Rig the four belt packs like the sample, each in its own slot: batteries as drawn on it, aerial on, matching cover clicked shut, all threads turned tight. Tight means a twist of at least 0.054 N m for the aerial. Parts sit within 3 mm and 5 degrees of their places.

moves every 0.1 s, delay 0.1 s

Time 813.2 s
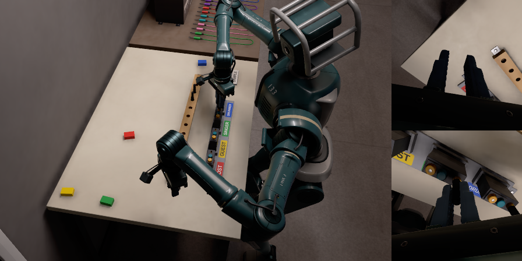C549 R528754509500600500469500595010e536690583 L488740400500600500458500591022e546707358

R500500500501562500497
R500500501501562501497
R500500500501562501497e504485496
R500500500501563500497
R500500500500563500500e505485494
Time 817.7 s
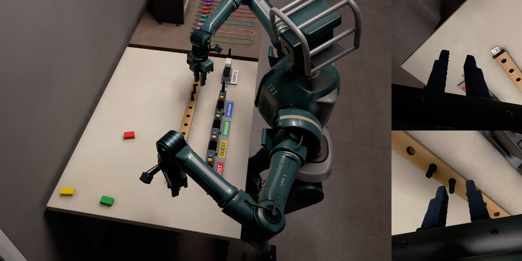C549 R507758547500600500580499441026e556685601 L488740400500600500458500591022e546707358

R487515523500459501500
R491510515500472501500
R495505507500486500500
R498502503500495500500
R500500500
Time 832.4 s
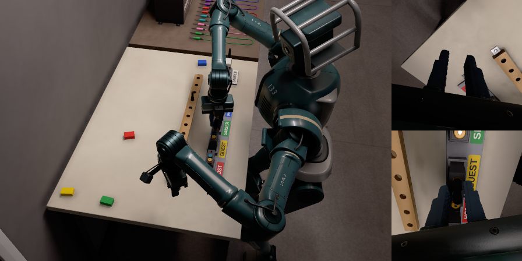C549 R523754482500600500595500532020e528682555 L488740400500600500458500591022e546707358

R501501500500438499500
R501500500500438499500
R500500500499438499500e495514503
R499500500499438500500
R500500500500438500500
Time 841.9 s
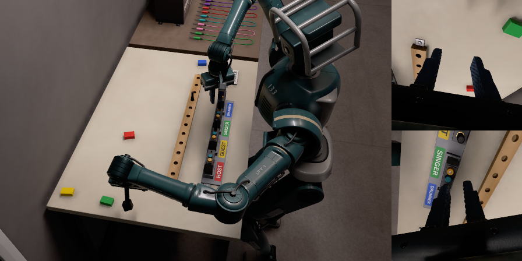C549 R523736503500600500406500465019e560650565 L452757414499591540400501497041e524710373

R501495567e516527571 L438523517517450507500
R501495566e521530565 L439521515516451509500
R501495560e522532555 L444519512513456511500
R500496553e521532546 L450517509510460512500
R500496548e521530537 L456515507507464512500
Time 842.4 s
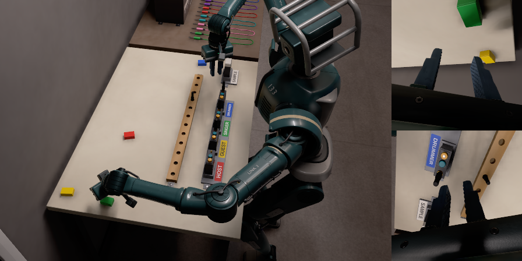C549 R524732536500600499406500465019e571666596 L421768422451576542435500424041e519716378

R500497542e518529531 L464512506506470511500
R500497537e516525524 L469509506504474510500e484502520
R499497535e517520519 L471509505503476509500e484512523
R499497542500500500500e522520518 L473510504502478508500
R500497554e527525519 L476509502501479508500
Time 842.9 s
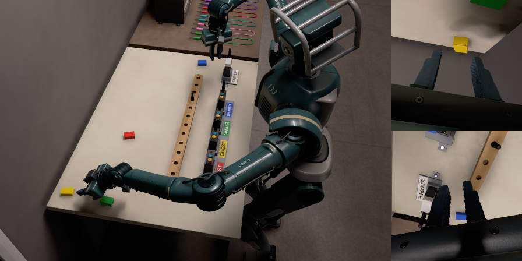C549 R524731557500600500406500465019e581678609 L404775424424563515481500402041e511719389

R501498564e529529519 L483505502501484506500
R500500566501499500500e525533517 L492502502
R500505565e520534514 L498499499500498502500
R500512563
R500518552
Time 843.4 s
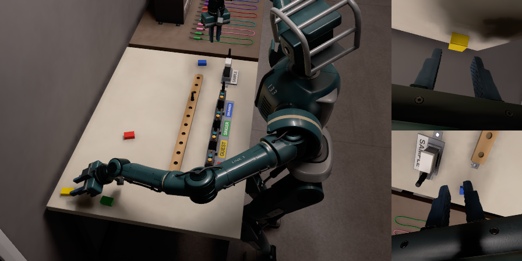C549 R524731589500600499407500464019e593695617 L398777425418557501498500400041e508723394

R500521532
R500517514
R500509504
hold
hold
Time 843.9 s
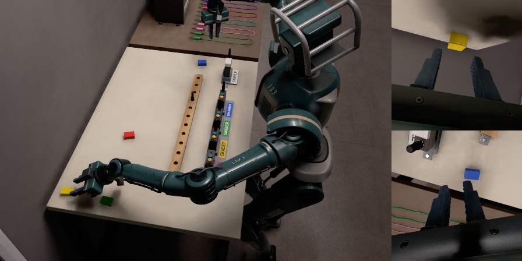C549 R525739601500600500407500464019e596700618 L398777425418557501498500400041e508723394

hold
L495504501
L490508501
L484514501500500499500
L481516501
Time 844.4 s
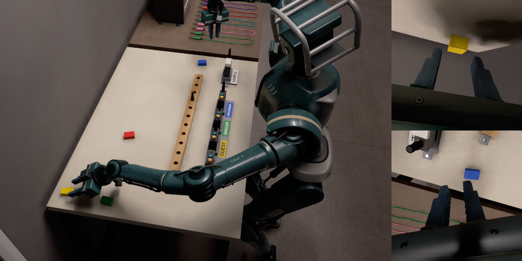C549 R525739601500600500407500464019e596700618 L394780425418558501498500400041e506725399

L483514501
L489508500500500500460
L494503500500500501460
L497502500500500501463
L499501500
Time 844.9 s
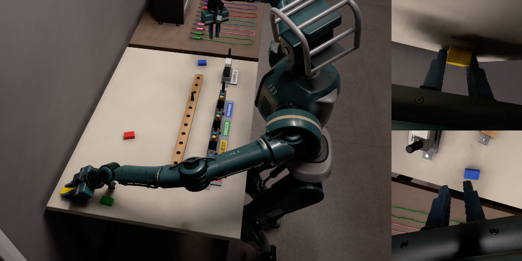C549 R525739601500600500407500464019e596700618 L389784425418557502498500400025e504729408

hold
hold
L503491501500501500500
L508482504500504499500
L522478510501509499500
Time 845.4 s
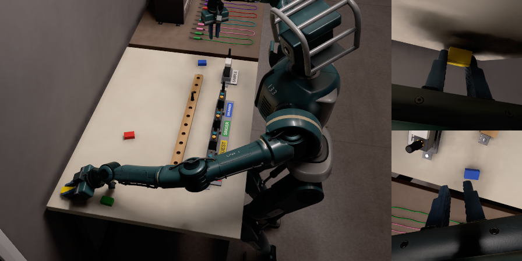C549 R525739601500600500407500464019e596700618 L390782426418557502497500400025e504728407

L536482517501515499500
L547485522501519499500
L555487526502523499500e527481454
L562488529502525498500
L565489529501526497500
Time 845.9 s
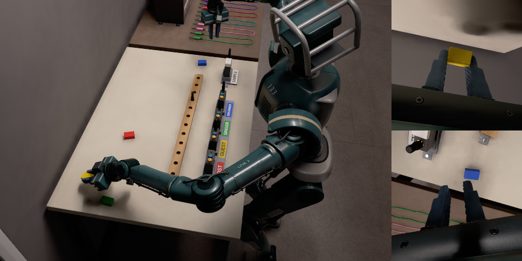C549 R525739601500600500407500464019e596700618 L415772437425559531463503407025e516717381

L565489530501527497500
L566489530501527498500
L566489529501526498500
L567489529501526497500
L566488529501527497500
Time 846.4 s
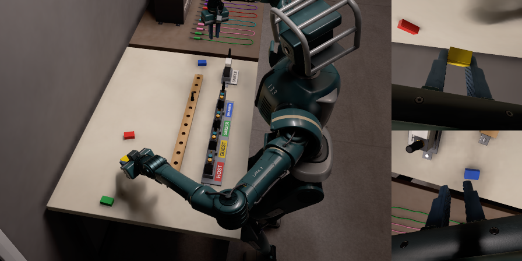C549 R525739601500600500407500464019e596700618 L449766452449561561426506433025e529713368

L567489528500527497500e517501487
L567489527500527498500e513500490
L568489527500527498500e510500493
L567489526500526497500e506501495
L567489525499526497500e502500499
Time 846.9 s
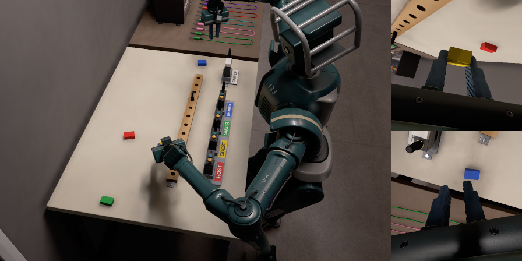C549 R525739601500600500407500464019e596700618 L480761464481562576405509469025e535714364

L567488525499526497500e497499502
L566488524499526497500e492498506
L558490521499523498500e489495508
L543493515499517498500
L527496509500511499500
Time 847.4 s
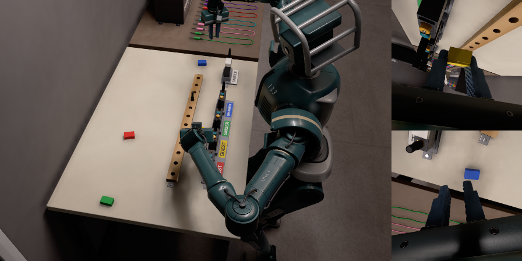C549 R525739601500600500407500464019e596700618 L514755476518564575402513513025e533712366

L511498504
hold
hold
L500500500
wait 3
L508501499
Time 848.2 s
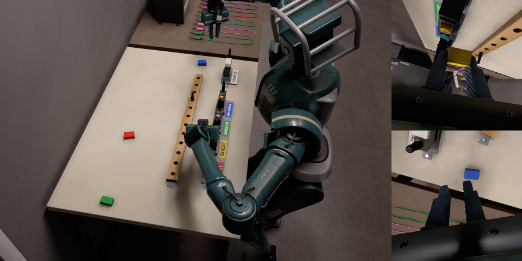C549 R525739601500600500407500464019e596700618 L517754477522563574402514517025e532712366

L516504498
L517508498500501500500
L512512499
L505511501
L501508502
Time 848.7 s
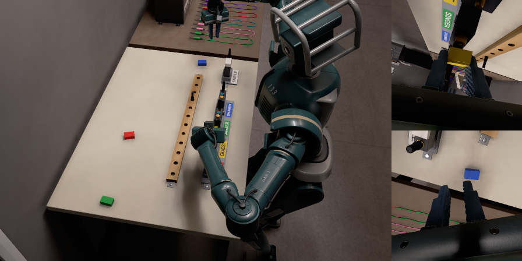C549 R525739601500600500407500464019e596700618 L523758476522563574403514518025e534714365

L499506502
L499505501
L501503497
L504501494
L504500494501500502500
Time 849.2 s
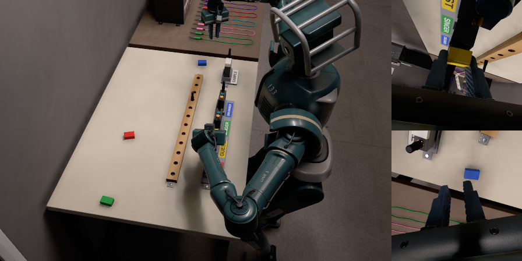C549 R525739601500600500407500464019e596700618 L523760476522563574403514518025e535714364

L503501496503500504500
L502502497504500505500
L501502498504500506500
L501503498504500506500
L501503499503500505500
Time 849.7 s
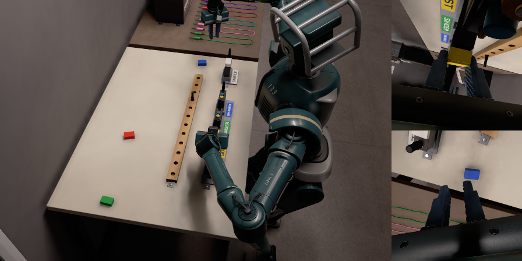C549 R525739601500600500407500464019e596700618 L524760475517559579402504518025e540716361

L499503501502501502500
L498504502
L498504502
L499503500499500500500
L500502500
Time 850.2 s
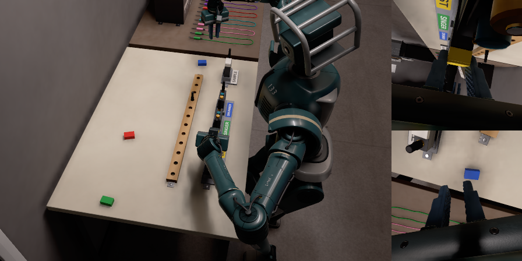C549 R525739601500600500407500464019e596700618 L524761476516557581402500519025e539716361

hold
hold
L500505500
L500507500
L500510500
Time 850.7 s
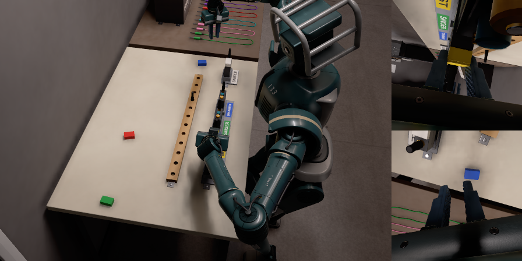C549 R525739601500600500407500464019e596700618 L524761476515557581402500518025e539716361

L500512500
L500513499
L500514500
hold
hold
R496503494499492500507 L500507500499500500500
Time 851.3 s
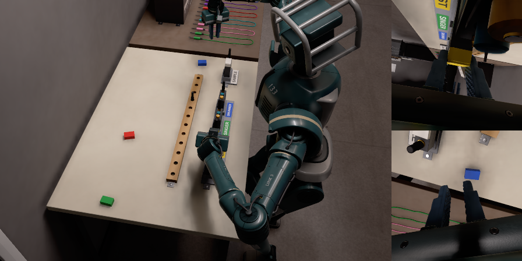C549 R525739601500600500407500464019e596700618 L523761476515556581402499518025e539717361

R492506485499481500500 L500501500500500500510
R488510473500466500500 L500500500
R486513464500455500500e479485495 L500499500
R485516460500448500500e474483493 L500491500
R484518458500445500500e470483491 L498482496498501500500
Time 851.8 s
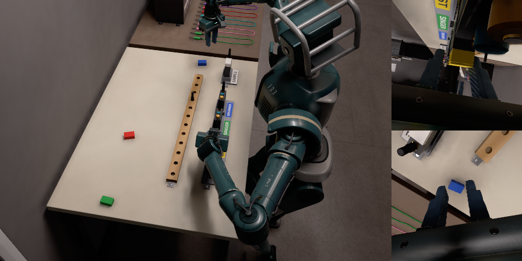C549 R520743589500600500437500422026e588695616 L524761476515556581402500518035e540717361

R483518457499445500500 L492476481493507502500
R483518457499445500500 L485475463487513504500
R483518457499445500500 L480480449482518506500
R483517458499445501500e463494484 L477487442480520507500e498488501
R483517458499445501500e463495482 L475491439480522509500e495488503
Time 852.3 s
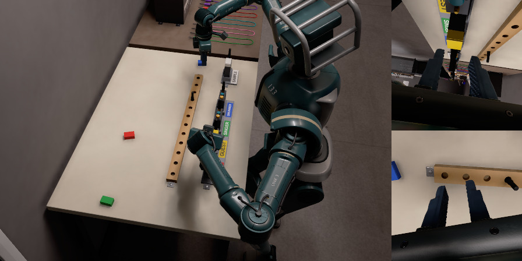C549 R511753567501600500531500405026e569690610 L517750460525572565407499537035e542711360

R483517458499445500500e462499480 L474491439480522510500
R484518458499445500500e462503478 L473491438480522512500
R484517461499449500500e465505478 L472491438481522514500
R488512469499460500500e474503482 L471491439483522516500
R492508480499473500500e482505487 L471490439484522516500
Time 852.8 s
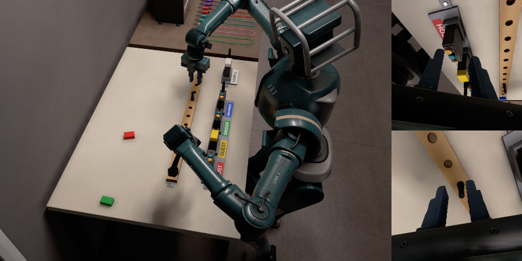C549 R502762546501600500595500470026e550690599 L503745428525593527428499570035e541708361

R496504490500486501500e492503494 L470489440485521517500
R498502497500495501500e497502498 L471490445487520517500
L477492457490516514500
L485495471493511510500
L492497485
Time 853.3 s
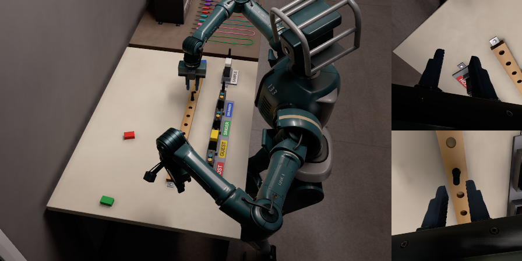C549 R501763542500600500599500488026e548691597 L489740402503600502455500589035e546708358

L497499495499502502500
L499500499
hold
R500501500
R500505500
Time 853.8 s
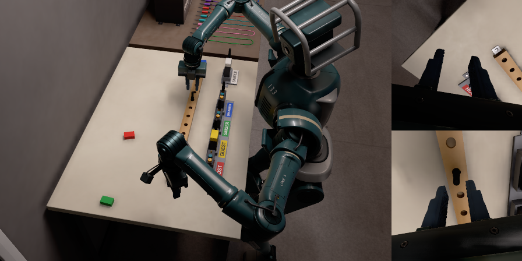C549 R501763542500600500599500488026e548691597 L488740400500600500458500591035e546708358

R500512500
R500520501
R500525501
R500523500
R500515500500500500474
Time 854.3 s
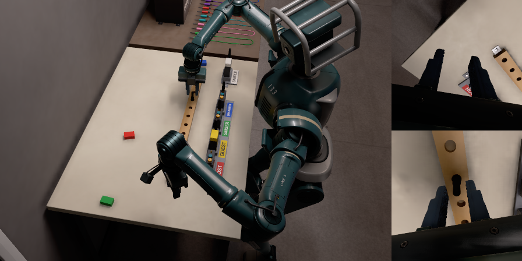C549 R501773542500600500599500488026e546696597 L488740400500600500458500591035e546708358

R500507500
R500503501
hold
hold
R500491500
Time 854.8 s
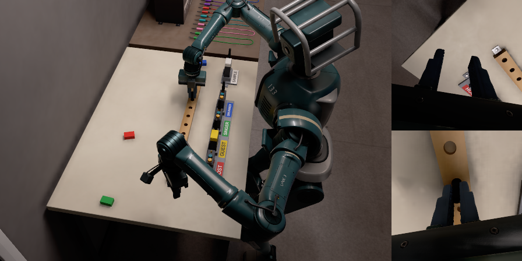C549 R501774542500600500599500488010e546697597 L488740400500600500458500591035e546708358

R501480498500498500500
R503469483500485500500e498483492
R506464467500470500500e491480483
R509468451500457500500e482484474
R511476443500449499500e477489468
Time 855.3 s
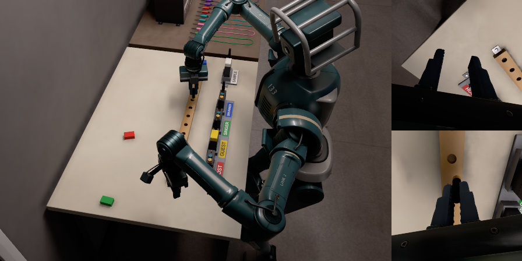C549 R503760530500600500597500525010e543689592 L488740400500600500458500591035e546708358

R512481440500445499500e474494463
R512481440499445500500e476494460
R512481439499445500500e478494457
R512481439499445500500
R512483439499445499500
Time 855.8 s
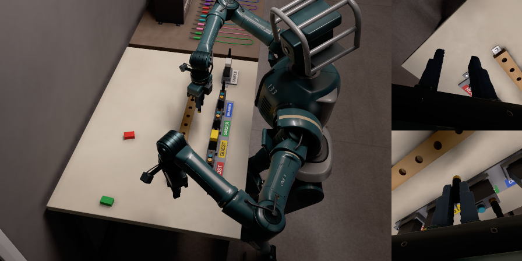C549 R509750499500600501532500595010e531686570 L488740400500600500458500591035e546708358

R512484440499444499500
R512487440499444500500
R512490439499445501500e491503444
R512496440500446500500e495505443
R511503444500449500500e498509446
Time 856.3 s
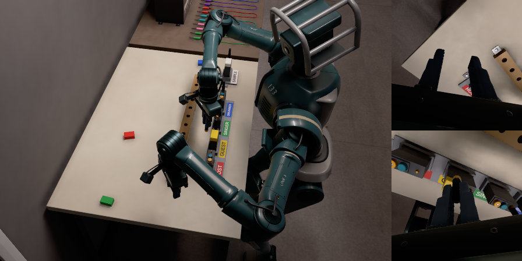C549 R515744467500600501439500579010e524688541 L488740400500600500458500591035e546708358

R507512461499464500500
R504516479499480500500
R501512493499492500500
hold
hold
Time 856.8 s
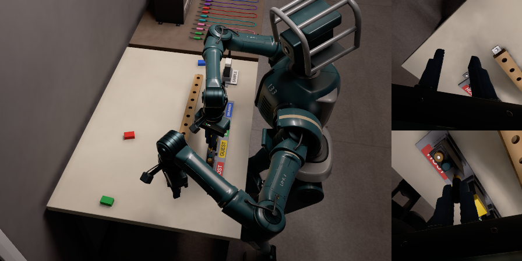C549 R517749456500600500415500552010e524693530 L488740400500600500458500591035e546708358

R500500501
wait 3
R502503500
R503506499
R503508499
R501508500
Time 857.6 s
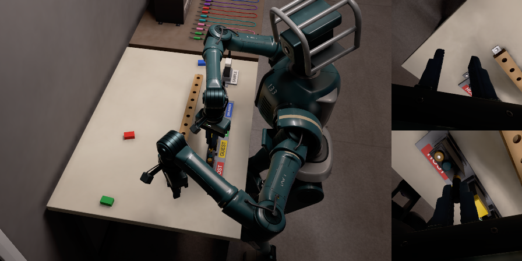C549 R518751456500600500415500552010e523694530 L488740400500600500458500591035e546708358

R500508500
R499507500500504500500
R500504500500524500500
R500503500501546500500
R500503500501559500500
